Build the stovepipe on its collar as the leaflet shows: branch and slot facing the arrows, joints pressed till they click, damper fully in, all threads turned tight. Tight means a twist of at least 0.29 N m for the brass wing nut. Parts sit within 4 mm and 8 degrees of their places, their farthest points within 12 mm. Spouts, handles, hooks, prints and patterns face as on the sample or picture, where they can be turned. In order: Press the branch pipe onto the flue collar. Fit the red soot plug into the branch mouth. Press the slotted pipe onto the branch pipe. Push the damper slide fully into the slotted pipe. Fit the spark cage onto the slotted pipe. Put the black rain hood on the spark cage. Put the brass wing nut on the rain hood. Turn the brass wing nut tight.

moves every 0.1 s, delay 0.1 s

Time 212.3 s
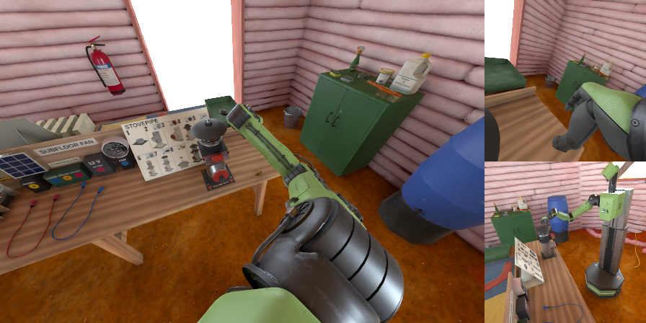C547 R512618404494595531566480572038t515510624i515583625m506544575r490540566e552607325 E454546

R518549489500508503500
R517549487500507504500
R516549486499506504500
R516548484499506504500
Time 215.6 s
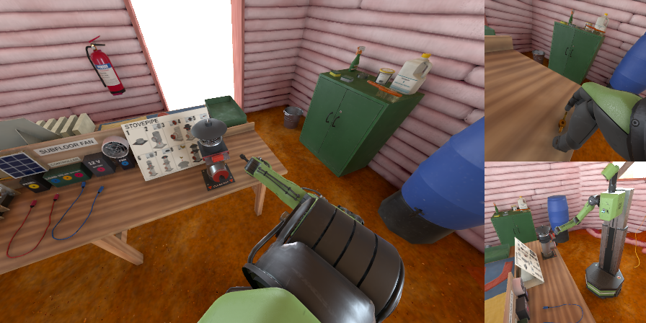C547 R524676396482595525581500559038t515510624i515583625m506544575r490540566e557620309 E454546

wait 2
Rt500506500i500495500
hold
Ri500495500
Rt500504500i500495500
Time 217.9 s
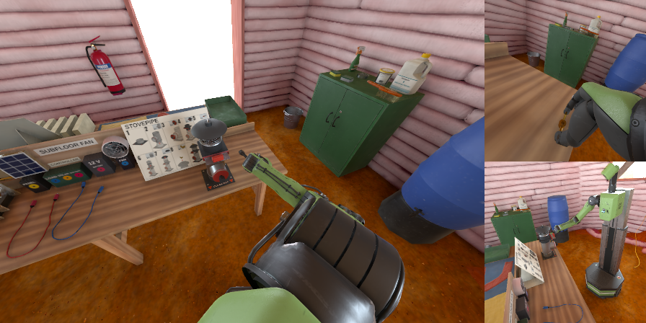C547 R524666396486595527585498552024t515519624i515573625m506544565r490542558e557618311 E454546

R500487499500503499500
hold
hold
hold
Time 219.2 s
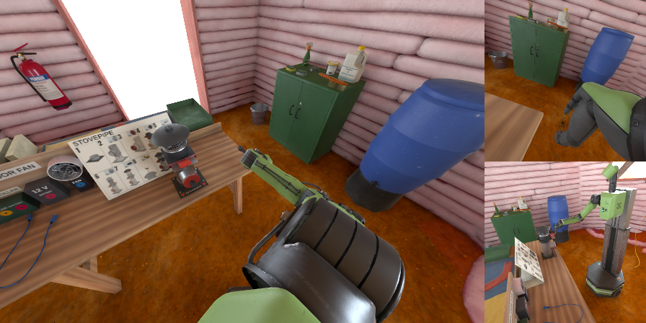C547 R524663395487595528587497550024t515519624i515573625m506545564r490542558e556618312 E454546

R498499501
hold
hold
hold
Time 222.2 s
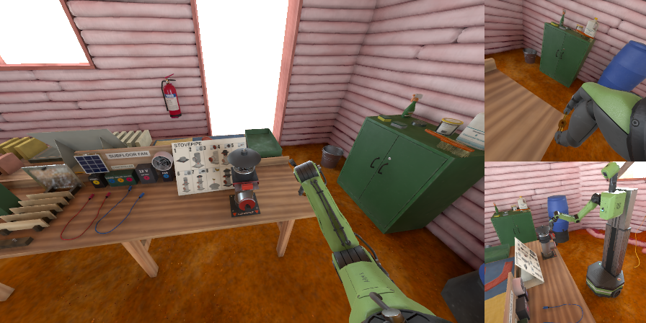C537 R571636381486597520593506535024t515519624i515573625m506545564r490542558e571618298 E482536

R465462516500486503500
R464462516500486503500
R463463515500485502500
R463464514500484502500
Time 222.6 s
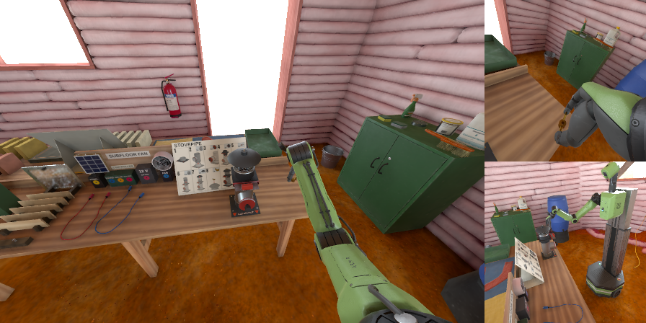C537 R556620387478596515584510554024t515519624i515573625m506545564r490542558e560612308 E482536

R462463514501484502500
R461463513502484502500
R460465512503483501500
R459466511503483501500t499507499i501492499
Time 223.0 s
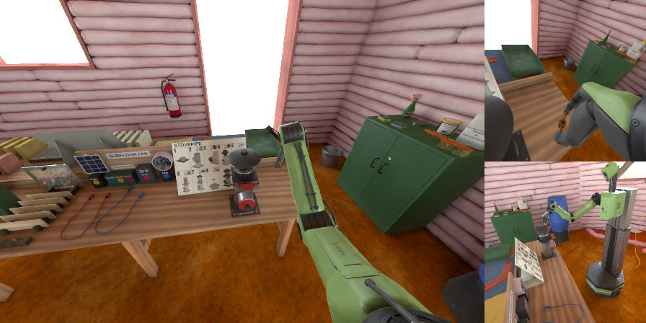C537 R540604393473596511568511572024t515519624i515573625m506545564r490542558e549604317 E482536

R458466511503483500500
R457468510504483500500
R455470510504482500500
R455473509505483500500
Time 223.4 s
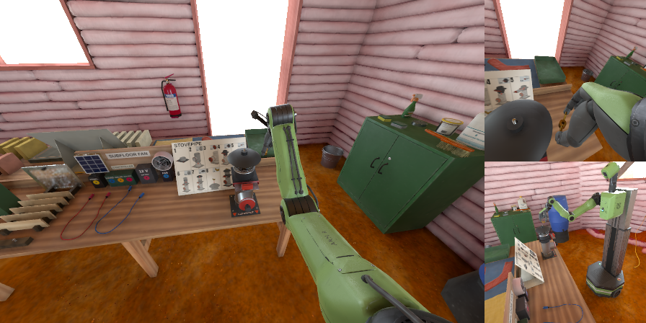C537 R522590397471595508548507588024t514519624i515573625m506545564r490542558e536595322 E482536

R458479507505485500500
R465488505504488500500
R475498503503492500500
R485505502502495500500
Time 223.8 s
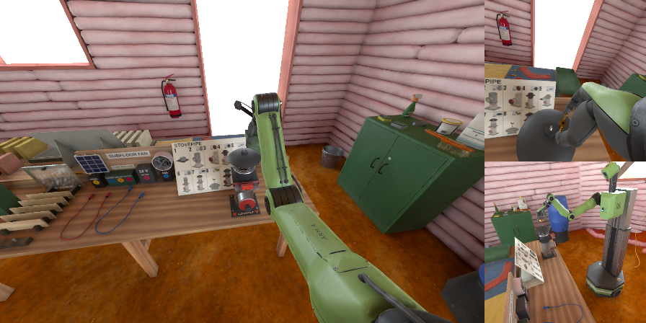C537 R506583400470595508529501596024t514519624i515573625m506545564r490542558e528590323 E482536

R494508501
R498507500
R499504499t502507500i501493499
hold
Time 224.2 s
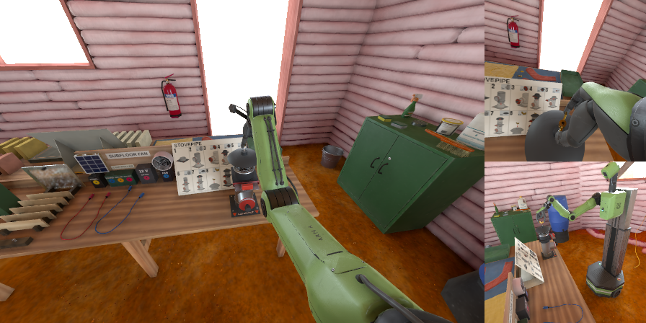C537 R503586400470595508526500596024t514519624i515573625m506545564r490542558e527592322 E482536

R500500500
hold
hold
hold
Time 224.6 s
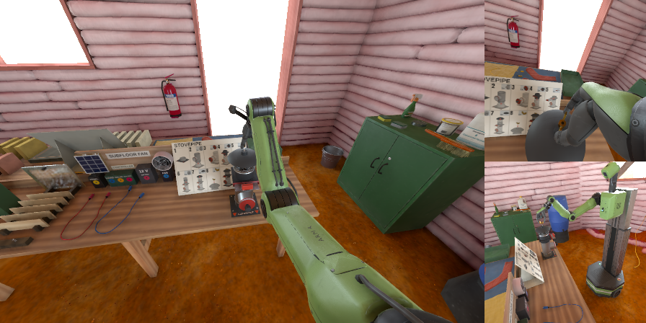C537 R503586400470595508526500596024t515519625i515573625m506545564r490542558e527592322 E482536

hold
R501500499
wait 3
R500502501499500500500
R501505501
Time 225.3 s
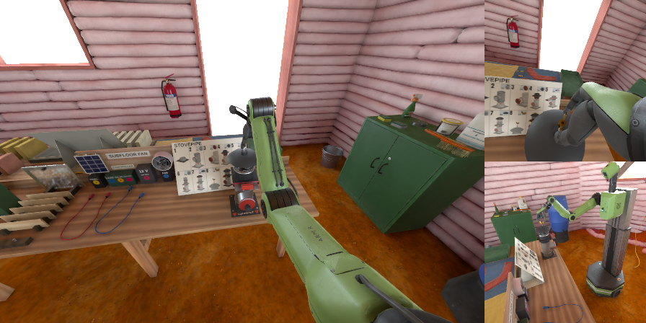C537 R504586400470595508527500596024t515519625i515573625m506545564r490542558e527592322 E482536

R501507501499500500500
R501508501
R500507501
R500505500500500500500
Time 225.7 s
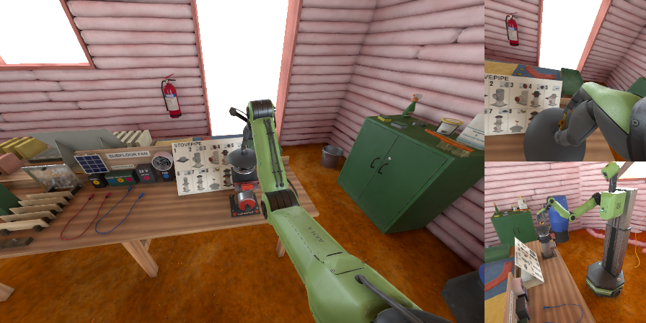C537 R504589401471595507527501596024t515519625i515573625m506545564r490542558e527594322 E482536

hold
hold
R500500500
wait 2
R500502500
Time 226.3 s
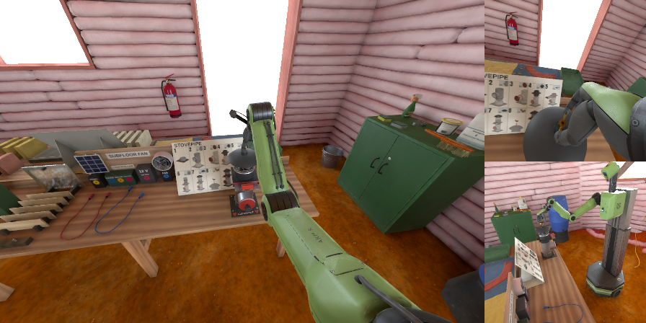C537 R504590401471595507527501596025t515519625i515573625m506545564r490542558e527594321 E482536

R500503500
R500504500
R500504500
R500503500
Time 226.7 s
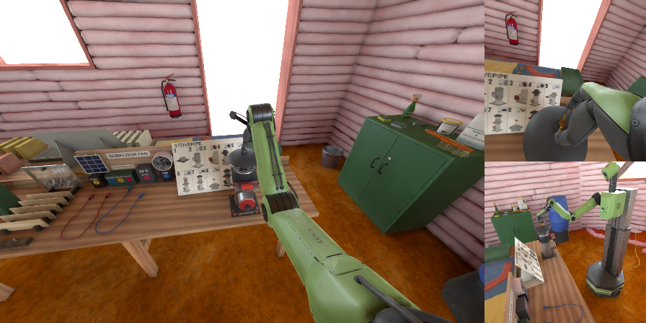C537 R504592401471595507527501596025t515519625i515572625m506545564r490542558e528595321 E482536

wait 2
R500501500t500504499i500497499
R500500500t499500500i500500501
Rt500498500i500501500
Rt500497500i500502500
Rt500496500i500504500
Rt500493500i500508500m500499503r500499502
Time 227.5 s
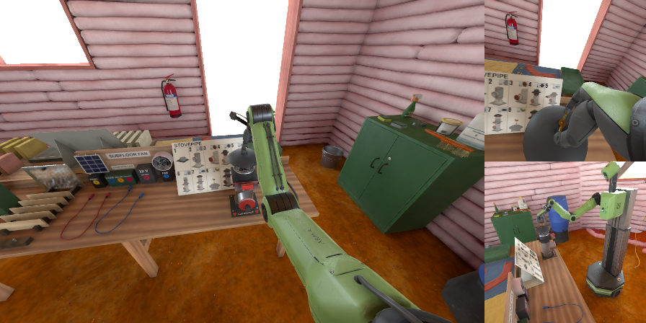C537 R504592401471595507527501596029t515516625i515575626m506545564r490542558e528595321 E482536

Rm500499505r500499505
R500499500t500497500m500499507r500499506
R500495500m500500506r500499505
R500491500m500500505r500499503
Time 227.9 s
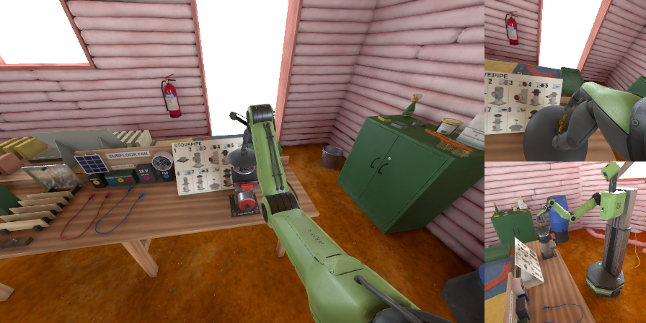C537 R504591401471595507527501596037t515511625i515582626m506544571r490541564e528595321 E482536

R500485500r500500502
R500481500
R500482500r500500501
R500488500
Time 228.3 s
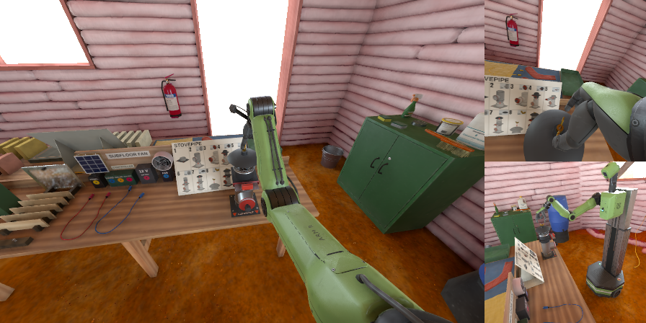C537 R504585401471595507527501596037t515511625i515582626m506544574r490541566e527591323 E482536

R500494500
hold
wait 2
Rt502498501i502496500m499500498r499500502
Ri501498501
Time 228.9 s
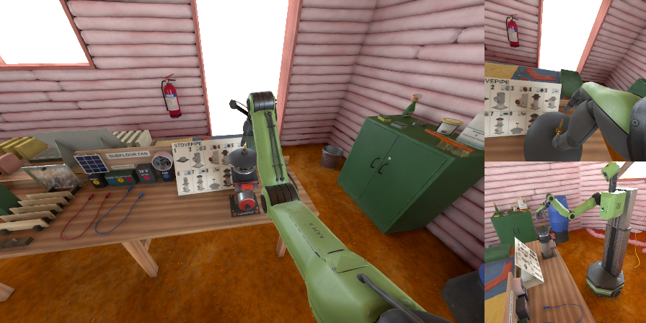C537 R504583401470595507527501596037t515511625i515582626m506544574r490540566e527589323 E482536

Rt502497501i501496500
Rt501496500i502496500m500500498r499500502
Rt500495500
Rt500495500i501496500m500500498r499500502
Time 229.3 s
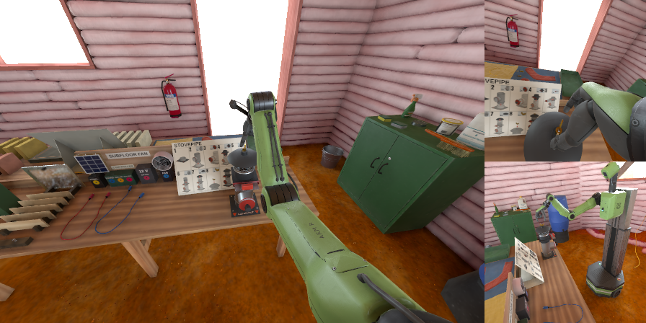C537 R504583401470595507527501596039t517506626i518576626m505544571r489540569e527589323 E482536

Ri501496500m500500498r499500502
Rt500496500i501496500
Rt499496500i501496500m500499499r500500502
Rt499496500i501496500m500499499r500500502
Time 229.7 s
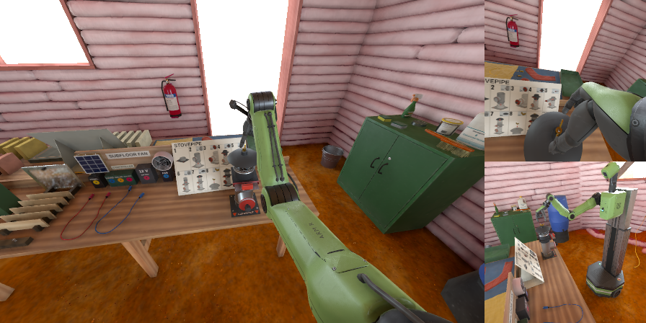C537 R504583401470595507527501596042t517500626i519571626m505544569r488540571e527589323 E482536

Rt499495499i501496499m500499499
Rt499493498i501496499m500499499r500501502
R500500500499500500500t499490497i502482494m500497496r500504510
R498500501497502502500i501482494r500504510
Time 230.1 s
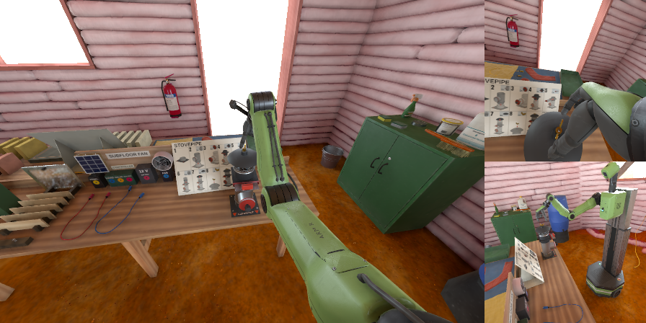C537 R504583401471595507527501596045t515492624i521563624m505542567r488541576e527589324 E482536

R496499503495505504500i500483493r501505510
R494499505491510507500t500498500i498484491r501507510
R492499506486515509500i498485490r500507510
R491498506483519510500i498488490r500508509
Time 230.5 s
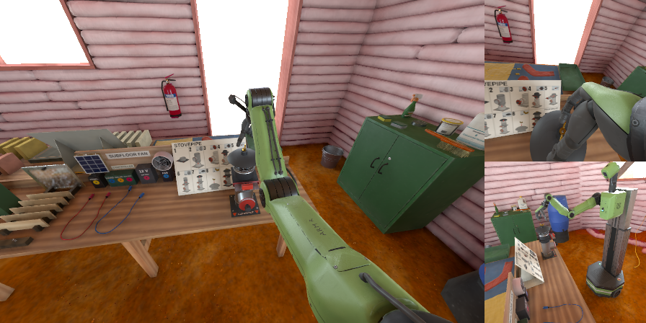C537 R502582402464593501536513592039t515487623i521542615m505540564r488548588e526585325 E482536

R490497504481521510500i499493492r500510509
R490496499481523509500i500496494r500511508
R491495495481523507500i500498494r500511508
R493496492482522505500i500498495r500512507
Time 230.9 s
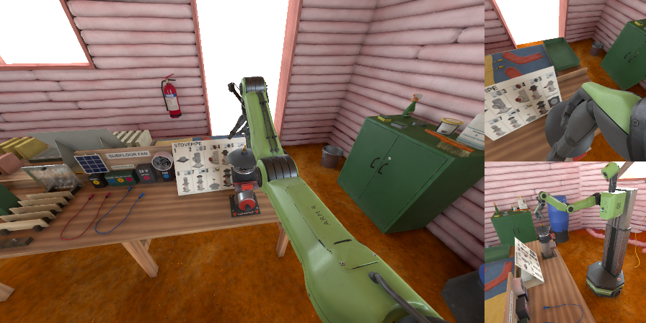C537 R496581402448585489560546565033t515487623i519531603m505540564r488562601e522564328 E482536

R495495491485519503500i500498495r500511506
R497497491489515501500i500499494r500509505
R499498494493510500500i500499495r500506504
R500499497496505500500i500500495r500505504
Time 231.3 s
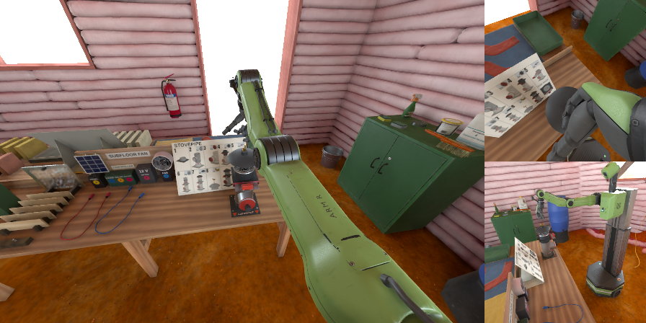C537 R494579399443581487571557541032t515487623i519530595m505540564r488574609e520554328 E482536

Ri500500495r500504504
Ri500500495r500504504
Ri500500494r500505503
Ri500500494r500505503
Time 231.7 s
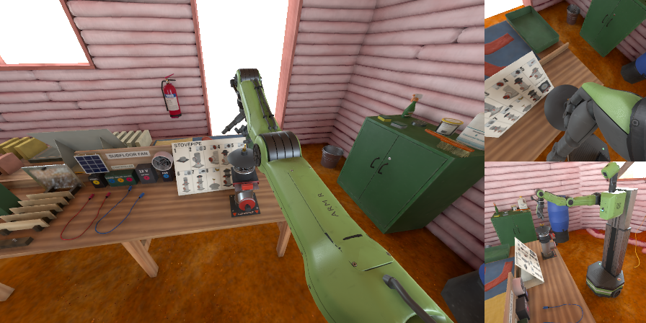C537 R494579399442581486572558539032t515488623i519530590m505540564r488579613e520552327 E482536

Ri500500495r500505503
Ri500501495r500505503
Ri500501495r500505503
Ri500502495r500505502
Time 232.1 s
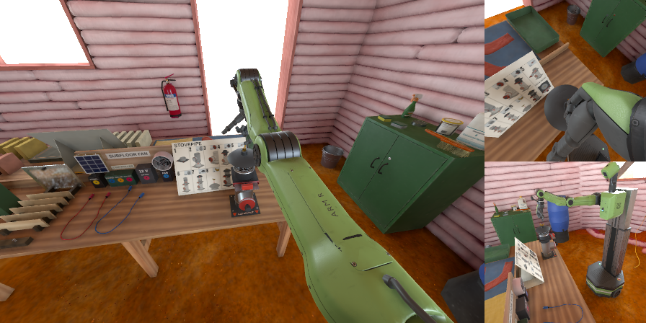C537 R495579399442581486572558539032t515488623i519530581m505540564r488587618e520552327 E482536

Ri500502495r500505502
R499501500500499500500i500502495r500506502
R499505499500496499500i500502495r500505502
R500509499499497499500i500502495r500506501
R500510504499515501500i500503496r499506501
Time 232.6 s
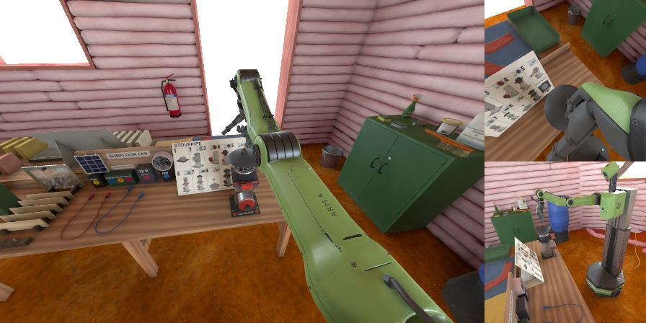C537 R494580398443581484571557542034t515488623i519533574m505540564r488595621e520554328 E482536

R500507509499536504500i501503496r499506501
R502502511499550506500i501503496r500505501
R504499511499556507500i501503496r500503500
R507499510499558507500i500503496
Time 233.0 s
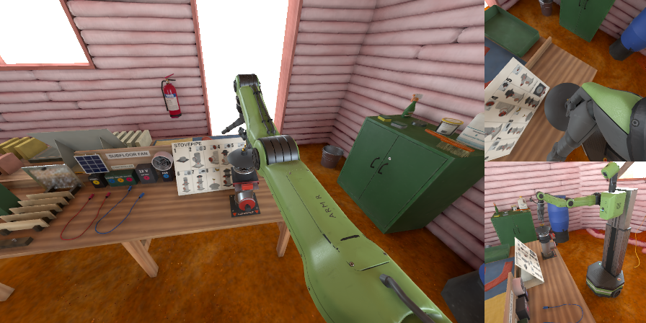C537 R495582403438577516578563499036t515488623i520537568m505540564r488603622e520555327 E482536

R509499509499557508500i500503496
R509499507500550507500i500503497r499498500
R507500504500540506500r499496501
R504501502500523503500r499495501
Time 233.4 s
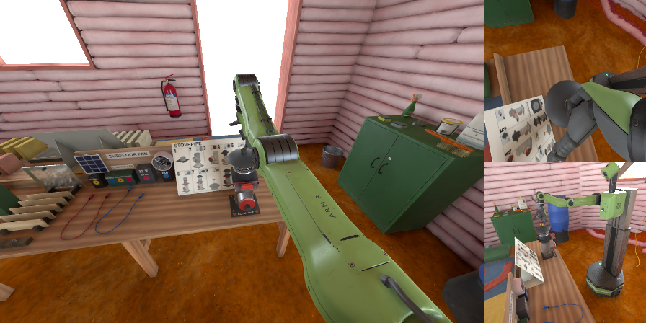C537 R499582408459572557549570448038t515488623i520541564m505540564r488604621e519555327 E482536

Rr499494502
hold
R499499500500500500500
Rr500498501
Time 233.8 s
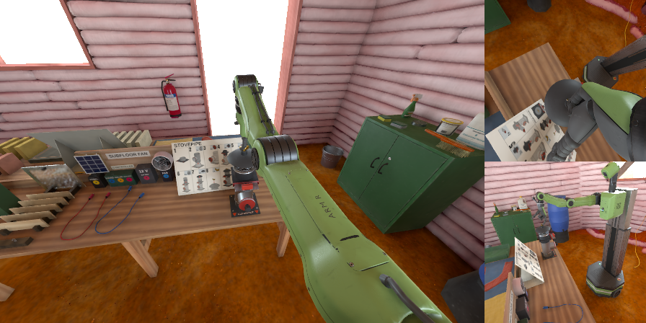C537 R501582409466571562540570442038t515487623i520542563m505540564r487601622e519555327 E482536

R497499499500490499500r501500500
R493498498500476497500r501502499
R491497496500462495500r501503498
R490495493501451493500r500502499
